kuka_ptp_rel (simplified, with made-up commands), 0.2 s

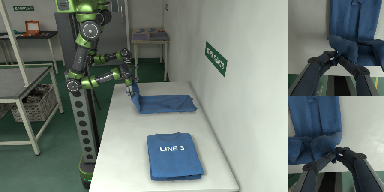R joints -9 -31 137 40 -90 102, 288 -114 176, 14 4 -99, 0 -100 -4, 0, tips 0 -8 144, 12 6 146, -12 5 147. L joints -17 -31 137 39 -85 107, 284 88 177, 15 -5 -99, -1 -100 5, 0, tips 0 8 144, 12 -5 148, -12 -4 146. Torso joints 736. Base. Camera 373 -1507 927, 1 87 -49, 100 -2 -3

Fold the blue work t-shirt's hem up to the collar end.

R: PTP_REL {A1 -0.02, A2 2.80, A3 1.08, A4 -0.46, A5 -2.31, A6 1.81}
L: PTP_REL {A1 0.76, A2 2.77, A3 1.10, A4 -0.37, A5 -2.77, A6 1.65}
